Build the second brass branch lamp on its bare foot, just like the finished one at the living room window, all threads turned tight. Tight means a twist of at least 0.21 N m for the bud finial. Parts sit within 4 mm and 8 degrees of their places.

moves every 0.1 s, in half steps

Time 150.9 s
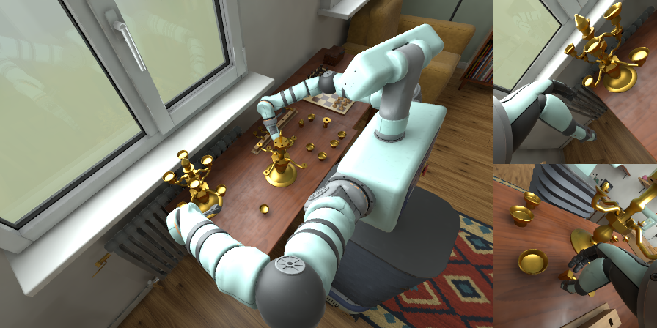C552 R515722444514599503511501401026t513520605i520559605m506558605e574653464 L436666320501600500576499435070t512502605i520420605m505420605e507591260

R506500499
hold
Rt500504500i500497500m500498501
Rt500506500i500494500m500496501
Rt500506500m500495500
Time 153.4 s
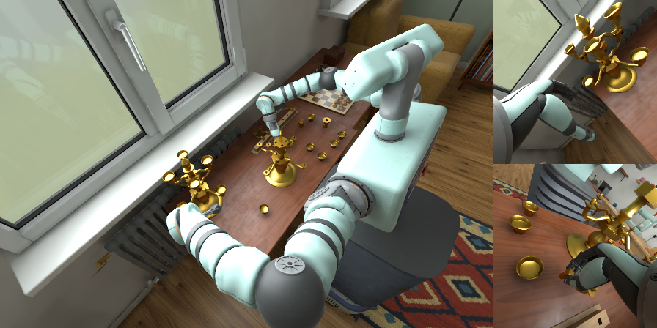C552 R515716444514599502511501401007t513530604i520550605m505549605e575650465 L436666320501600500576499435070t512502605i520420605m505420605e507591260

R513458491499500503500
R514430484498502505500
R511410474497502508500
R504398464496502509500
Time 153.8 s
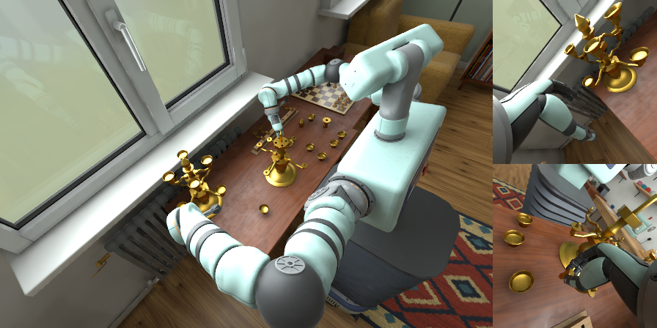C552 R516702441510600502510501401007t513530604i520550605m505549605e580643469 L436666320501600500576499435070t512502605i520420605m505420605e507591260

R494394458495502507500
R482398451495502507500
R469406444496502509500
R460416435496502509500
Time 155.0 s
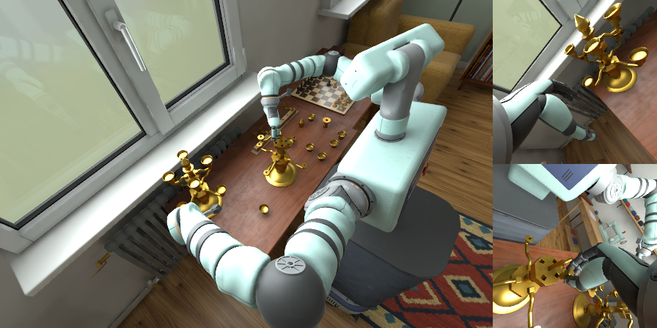C552 R508666406491600495507496400007t513530604i520550605m505549605e572634465 L436666320501600500576499435070t512502605i520420605m505420605e507591260

hold
hold
Rt501520492
hold
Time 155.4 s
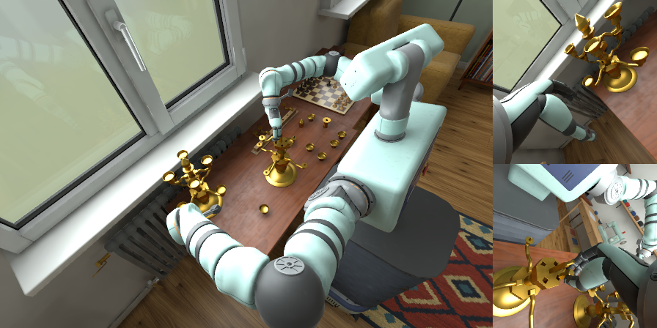C552 R508666405492600495507495400007t512530604i520550605m505549605e572634466 L436666320501600500576499435070t512502605i520420605m505420605e507591260

hold
hold
R504508500501500502500
R504516500504502503500
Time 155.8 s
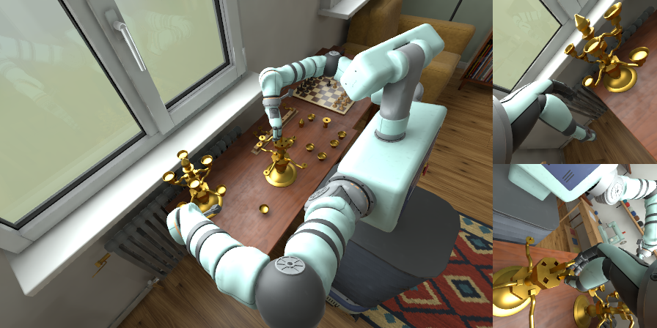C552 R508667405491599495507495400007t512530604i520549605m505549605e572634466 L436666320501600500576499435070t512502605i520420605m505420605e507591260

R505520502
R506520499
R504516500
R504512500
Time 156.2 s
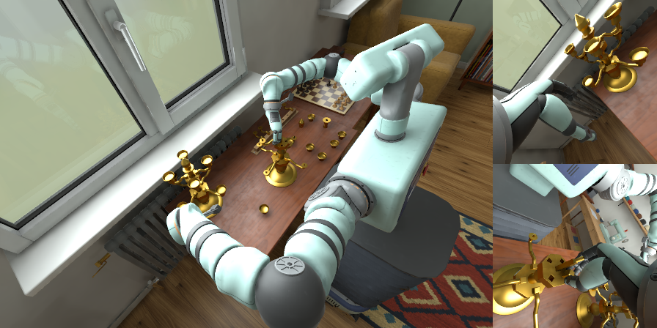C552 R508671406491600496506497400007t512530604i520549605m505549605e573636466 L436666320501600500576499435070t512502605i520420605m505420605e507591260

R504508500
hold
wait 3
Rt501510497i499494498m500495498
Rt499500500i500499500m500499500
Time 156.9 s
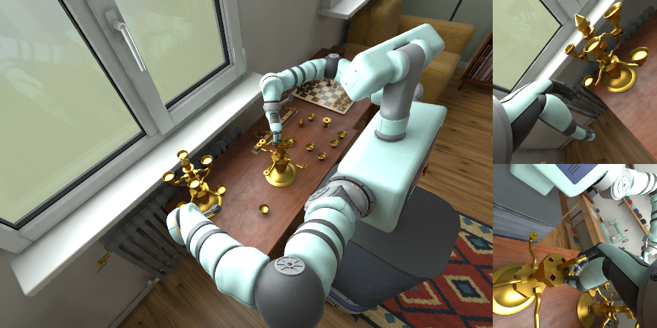C552 R508671406491599496506497400007t512530604i520549605m505549605e573637466 L436666320501600500576499435070t512502605i520420605m505420605e507591260

Rt500499500i500501500m500501500
Rt500499500i500502500m500502500
Rt500498500i500503500m500502500
Rt500497500i500503500m500503500
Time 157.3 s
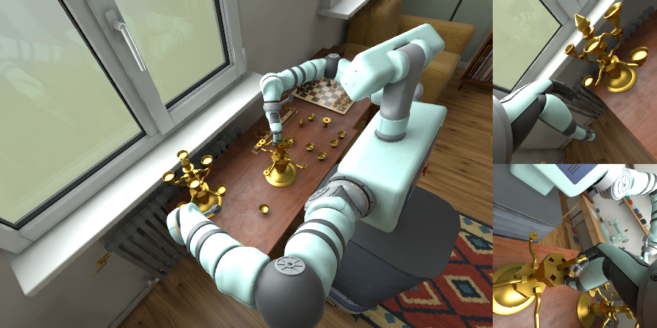C552 R508672406491599496506497400011t511528605i520551605m505552606e573637466 L436666320501600500576499435070t512502605i520420605m505420605e507591260

Rt501491500i500509500m500507500
Rt502489500i500510500
Rt502490500i500509500
Rt502493500i500506500
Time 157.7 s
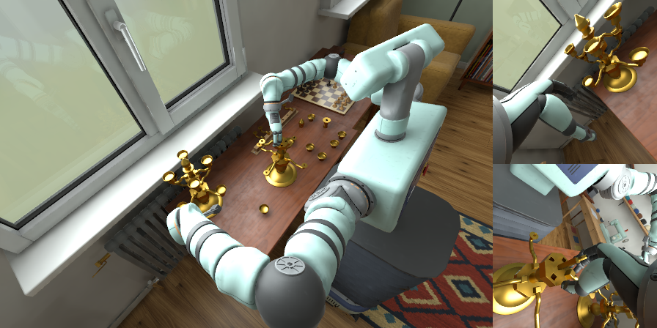C552 R508672406491599496506497400028t513519604i520560605m505558606e573637466 L436666320501600500576499435070t512502605i520420605m505420605e507591260

Rt501500500
Rt500503500m501500500
R506492499i500501500
R504476500i500499500
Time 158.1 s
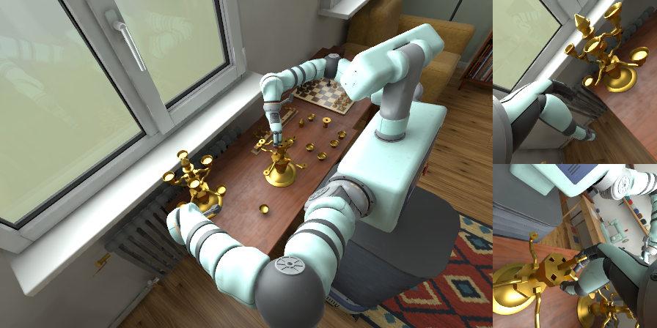C552 R509671406491599496506497400029t513519604i520563605m506559606e573636466 L436666320501600500576499435070t512502605i520420605m505420605e507591260

R504466498i500497500
R504470498i500496500
R504480500
R504490500
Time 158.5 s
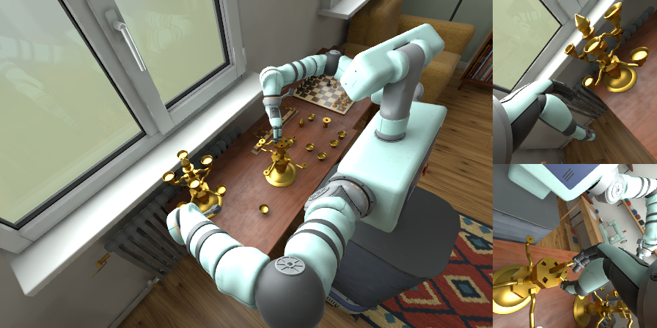C552 R508665406491599496506497400026t513520604i520559605m506559606e573633466 L436666320501600500576499435070t512502605i520420605m505420605e507591260

hold
hold
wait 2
R490484503500514500500
R477470512502528499500
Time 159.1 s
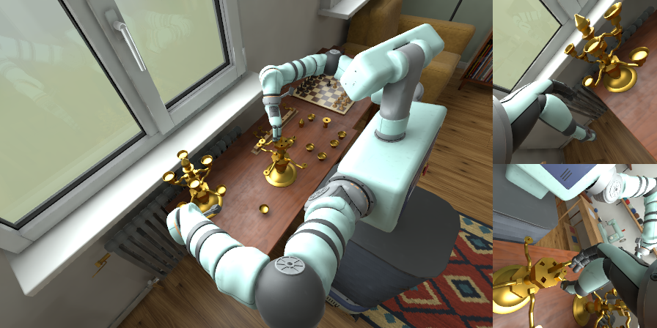C552 R507663406491600497502497400026t513520604i520559605m506559606e572632466 L436666320501600500576499435070t512502605i520420605m505420605e507591260

R484484547503540496500
R499510581502548495500
R522534599500542496500
R537552602501530497500
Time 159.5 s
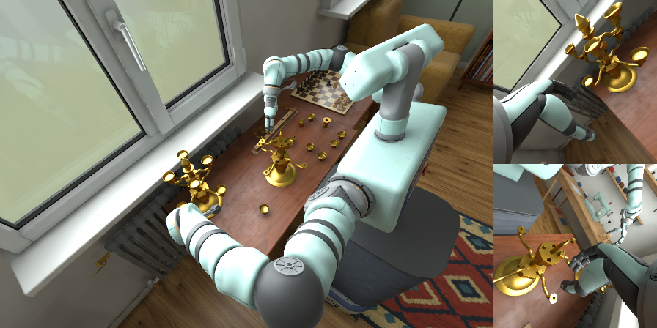C552 R506665421494600500471498404026t513520604i520559605m506559606e582632471 L436666320501600500576499435070t512502605i520420605m505420605e507591260

R542560600501522497500
R546562598501518497500
R546564598501516497500
R545564596501514497500
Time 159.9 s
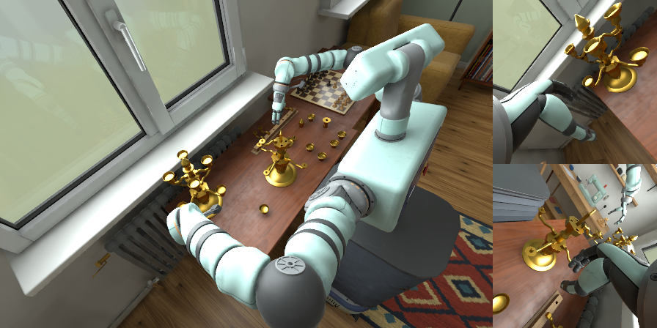C552 R515678443496600501457499410026t513520604i520559605m506559606e599638476 L436666320501600500576499435070t512502605i520420605m505420605e507591260

R546562598501514497500
R545562601500516500500
R545560601500516500500
R545558601501514497500
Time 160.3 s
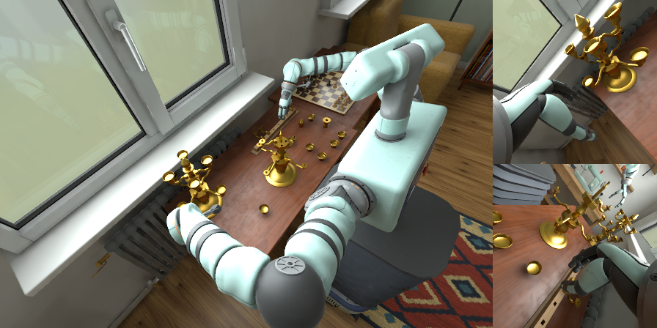C552 R525692465497600501447499415026t513520604i520559605m506559606e611642477 L436666320501600500576499435070t512502605i520420605m505420605e507591260

R541556601501514497500
R539554602501516497500
R537552602501518497500
R534548602502518499500
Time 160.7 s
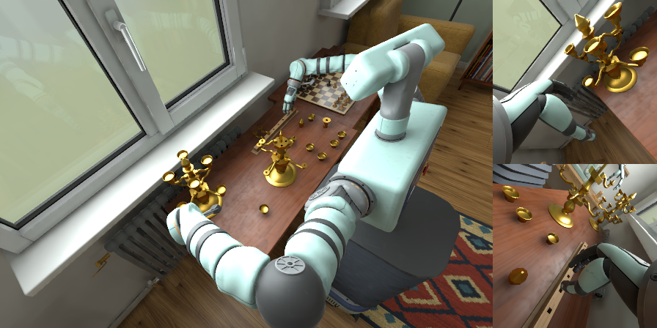C552 R533704488499600500437500422026t513520604i520559605m506559606e613646477 L436666320501600500576499435070t512502605i520420605m505420605e507591260

R530538588502516499500
R524528573502514499500
R515520551502510499500
R508512529502508499500
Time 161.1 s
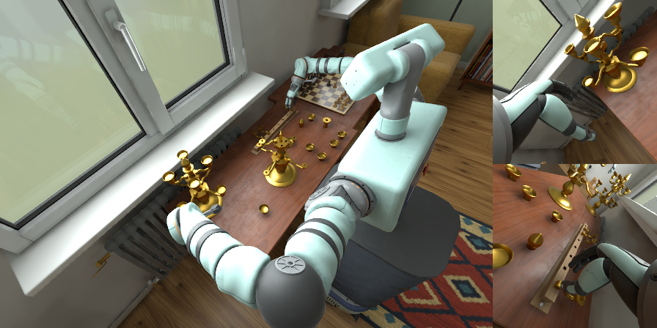C552 R538711505500600500430500429026t513520604i520559605m506559606e608649476 L436666320501600500576499435070t512502605i520420605m505420605e507591260

R506504512
hold
R503498496
hold
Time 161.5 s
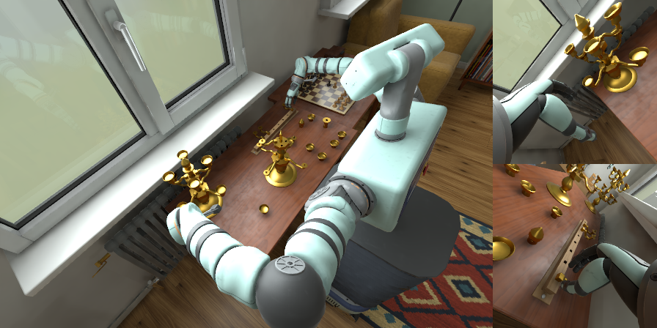C552 R538712507500600501428501430026t513520604i520559605m506559606e606650476 L436666320501600500576499435070t512502605i520420605m505420605e507591260

hold
R504500495
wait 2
R504516494499500498500i500499500
R503530492
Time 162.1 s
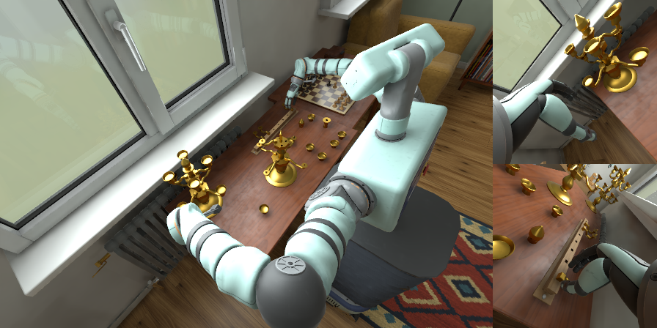C552 R538714507501600500428501430026t513520604i520558605m506559606e605650476 L436666320501600500576499435070t512502605i520420605m505420605e507591260

R504532494
R504528495
R506516495
hold
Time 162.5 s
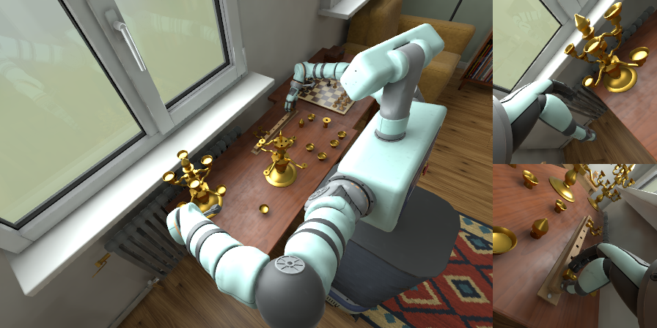C552 R538719507501600500428501430026t513520604i520558605m506559606e603654475 L436666320501600500576499435070t512502605i520420605m505420605e507591260

hold
Rt500502500i500498500m500496499
Rt500504500i500496500m500494500
Rt499504500i500496500
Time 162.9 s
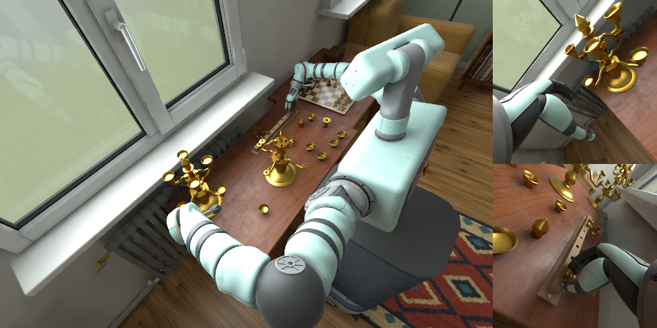C552 R538719507501600500428501430020t513522604i520555605m506554605e603654475 L436666320501600500576499435070t512502605i520420605m505420605e507591260

Rt499504500i500496500m500495500
Rt500504500i500496500m500494500
Rt500504500i500496500m500494500
Rt500504500i500496500m500494500
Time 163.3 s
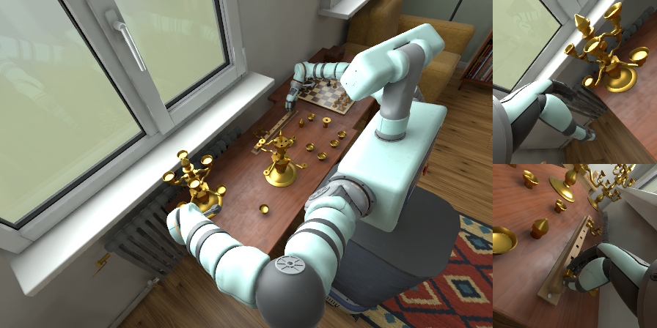C552 R538719507501600500428501430011t513526605i520551605m506549606e603654475 L436666320501600500576499435070t512502605i520420605m505420605e507591260

Rt500499500i500495500m500499499
Rt500499500i500495500
Rt500502500i500499500m499497499
Rt501511497i499498498m499494498
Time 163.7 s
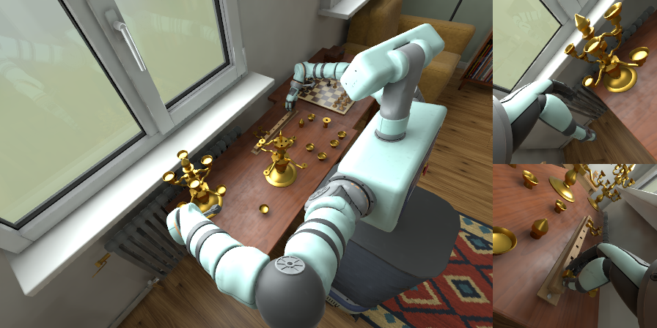C552 R538719507501600500428501430010t513526605i520548606m506548606e603654475 L436666320501600500576499435070t512502605i520420605m505420605e507591260

Rt502518494i499494497m499491496
Rt502522491i498491496m499489494
Rt502520492m499489495
R504496495
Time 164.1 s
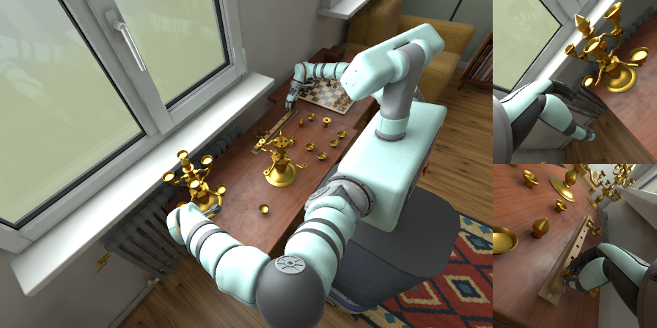C552 R538719507501600500428501430007t513528604i520548605m505547606e603654475 L436666320501600500576499435070t512502605i520420605m505420605e507591260

R504486495
R504474495
R504468495
R506472495
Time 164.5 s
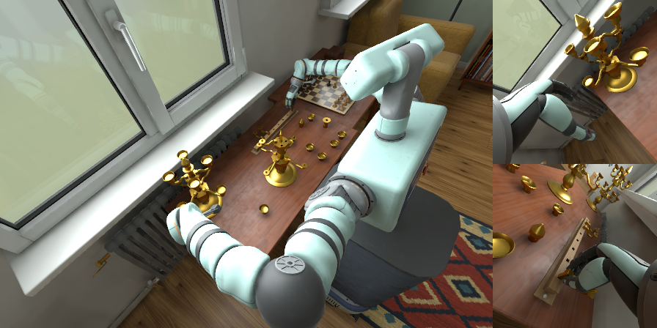C552 R538714507501600501428501430007t513528604i519548605m505547606e604651475 L436666320501600500576499435070t512502605i520420605m505420605e507591260

R505484493
R504494495
hold
hold
hold
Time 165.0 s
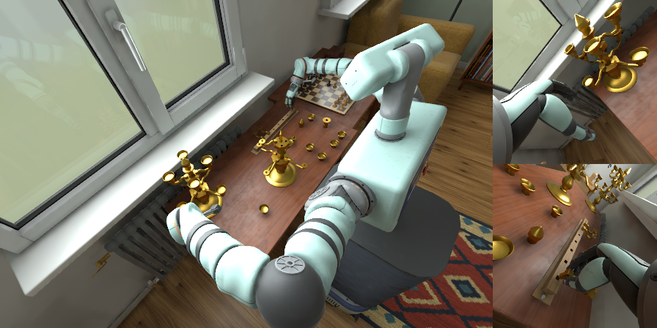C552 R538713507501600500428501430007t513528604i519548605m505547606e605650476 L436666320501600500576499435070t512502605i520420605m505420605e507591260

hold
R511486481500494500500
R517472462500486500500
R529458438500474500500
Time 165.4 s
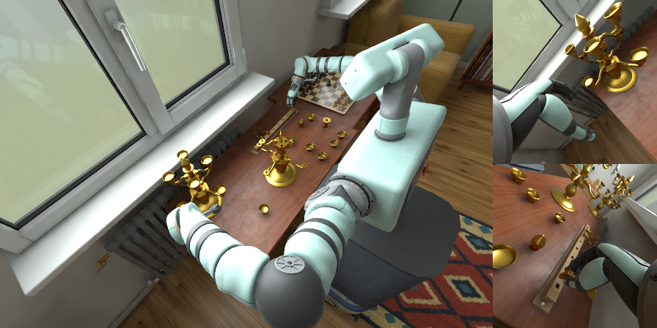C552 R539709502501600501434502425007t513528604i519548605m505547606e609648477 L436666320501600500576499435070t512502605i520420605m505420605e507591260

R539450419498464501500t501519493
R548450405498454501500
R552454399498448501500
R554458400497442499500
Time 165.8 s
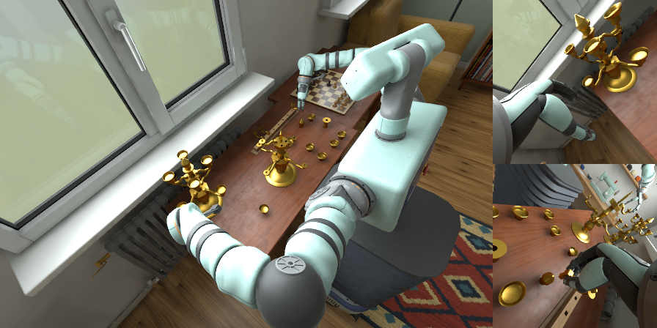C552 R549698482500600502464502407007t513528604i519548605m505547606e622640477 L436666320501600500576499435070t512502605i520420605m505420605e507591260

R553460403496440500500
R546464415496446500500
R537468432497456499500
R526474450497468499500
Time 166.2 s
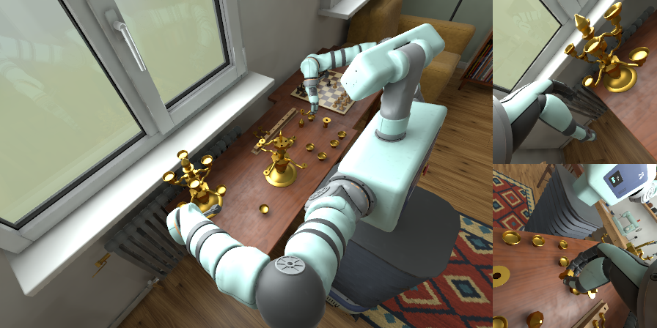C552 R557691465500600502500502400007t513528604i519548605m505547606e627633477 L436666320501600500576499435070t512502605i520420605m505420605e507591260

R518482468497478499500
R510490484497488499500
hold
hold
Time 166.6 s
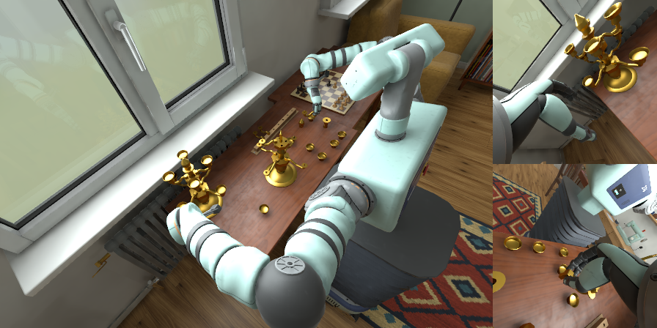C552 R558689462500600501508501400007t513528604i519548605m505547606e627632477 L436666320501600500576499435070t512502605i520420605m505420605e507591260

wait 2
R504498498t500519492
R504490498e480504501 L505488497e477510498
R504474500501500502500e481492498 L505472497501502502500e477500494
R506460499e482478496 L507458496e475488490
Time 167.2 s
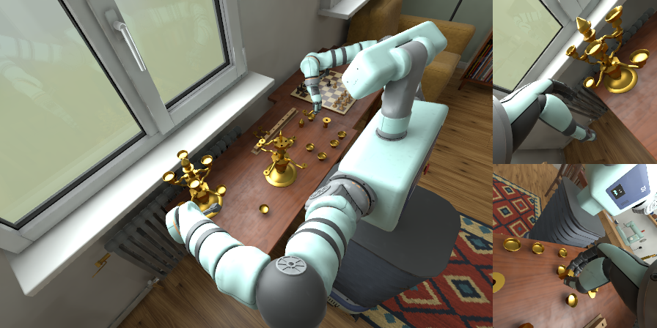C552 R558686462500600501507501400007t512528604i519548605m505547606e628630476 L436663320501600501576500435070t512502605i520420605m505420605e507589259

R505452497e479470495 L507450496e475482490
R504448498e478468496 L505446497e475482490
R504454500e478468496 L504454498e473486491
R502462499e478470496 L504460498e471490492
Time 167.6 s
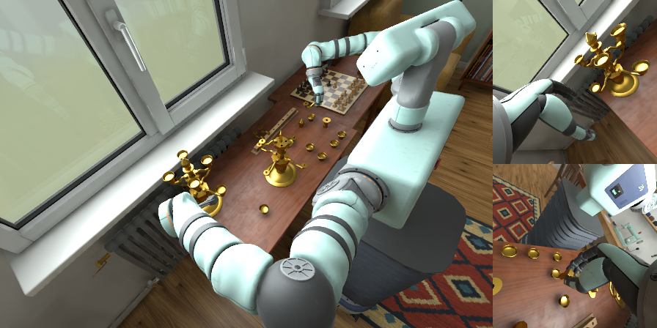C552 R559675462500600501507501400007t512528604i519548605m505547606e628622475 L437652320500600501576500435070t512502605i520420605m505420605e507581256

R502464499e476472497 L504462498e471492492
R504464500e478472496 L504462498e471494492
R504464500e477470494 L505462497e471494492
R504462500e475468495 L505460497e471494492
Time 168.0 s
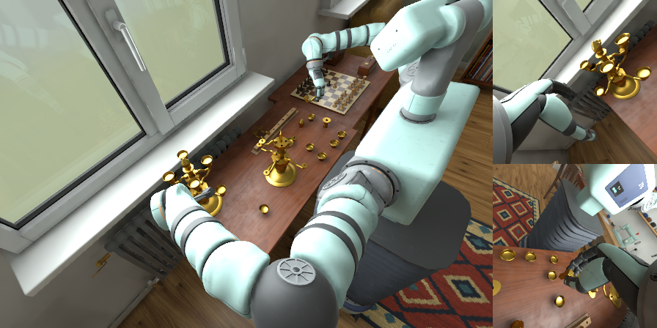C552 R559667462500600501508501400007t512528604i519548605m505547606e628614473 L436644320501600501576500435070t512502605i520420605m505420605e506575254

R504462500e475468495 L504462498e470496493
R504466498e473470496 L504464500e470498493
R504474498e473472496 L504472500e468500494
R503486501e471484497 L504484498498500501500e467510497
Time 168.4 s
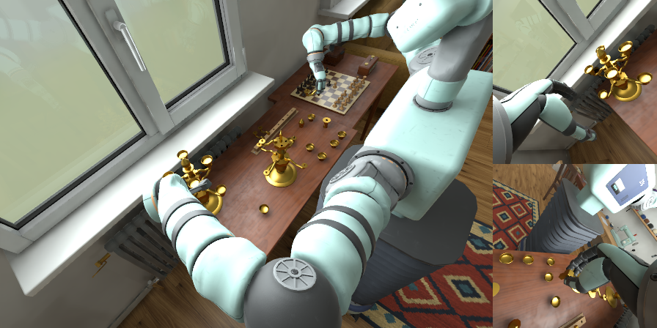C552 R559659462500600501507501400007t512528604i519548605m505547606e627605472 L436637320501600501576500435070t512502605i520420605m505420605e505568253

L505496497
L506500499500500500500
hold
hold
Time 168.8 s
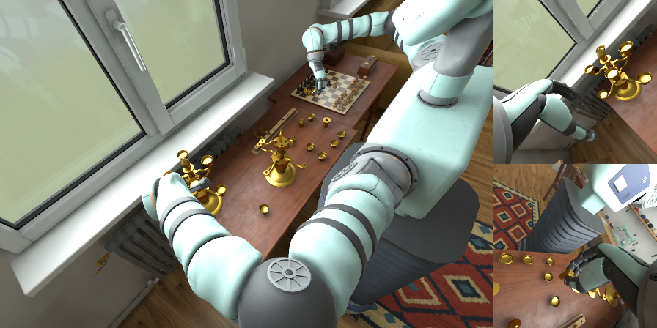C552 R558659462500600501508501400007t512528604i519548605m505547606e627605471 L436636320501600500576499435070t512502605i520420605m505420605e504568253

R505498497
R504498494500492500500
R500498487498476501500 L505498497
R493498477498456501500
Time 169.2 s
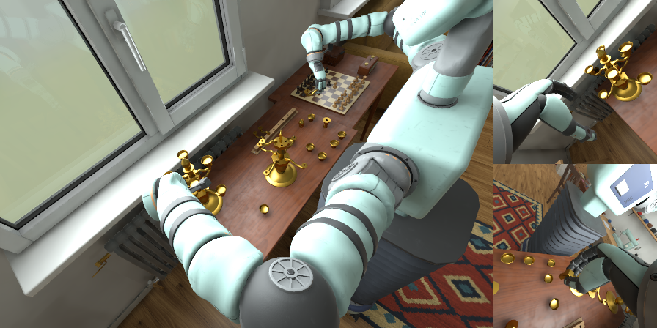C552 R558659461500600500516500401007t512528604i519548605m505547606e625604472 L436636320501600500576500435070t512502605i520420605m505420605e504568253

R487500466498438501500
R485500458499426503500
R486498455499422503500
R486498455500422500500
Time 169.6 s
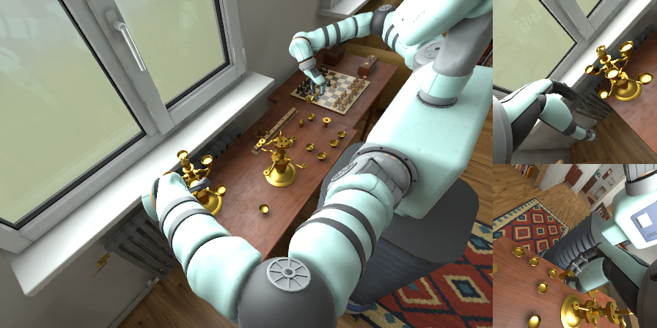C552 R554659453499600499564500423007t512528604i519548605m505547606e611601471 L436636320501600500576499435070t512502605i520420605m505420605e504568253

R485500454500422500500
R484500452498422501500
R484498452498422501500
R482498453498422501500
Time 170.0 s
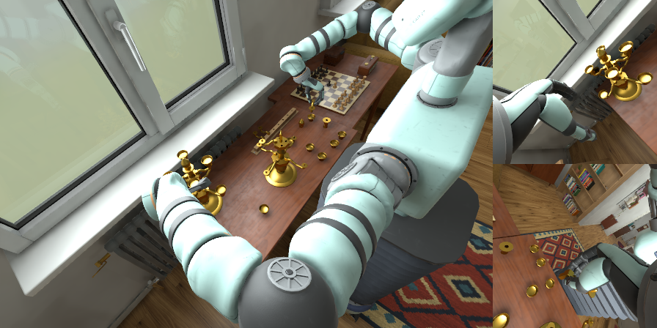C552 R550659443500600498596500472007t512528604i519548605m505547606e595595467 L436636320501600500576500435070t512502605i520420605m505420605e505568253

R482500451497420499500
R481502449497420499500
R478502448497422499500
R473502448497422499500t501518493i498490496m500488493
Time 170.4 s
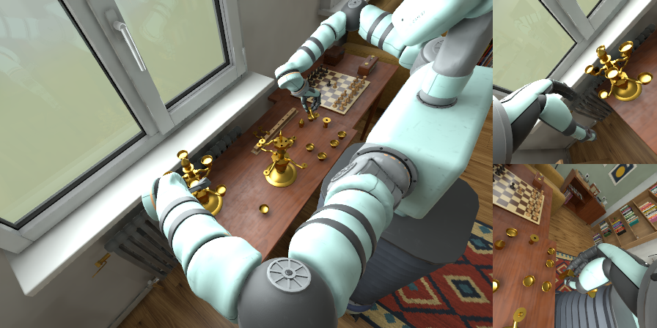C552 R544660432503600497595499533007t512528604i519548605m505547606e580588458 L436636320501600500576499435070t512502605i520420605m505420605e505567253

R471504448498422501500
R468506447500422500500i499490496m499489494
R466506448500422500500t501519493i499492497m497491495e441486438
R462508448499422498500e446492440
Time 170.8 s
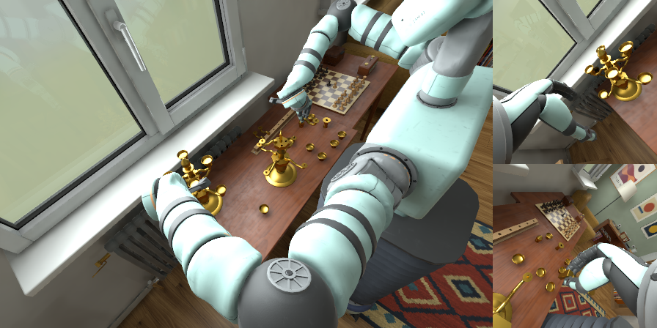C552 R536661420505600499559498581007t511528604i520547604m508547606e567583446 L436636320501600500576500435070t512502605i520420605m505420605e505567253

R455512447499422498500
R451514449497428499500t502519493m497489494
R452514455498436501500
R460510466498448501500
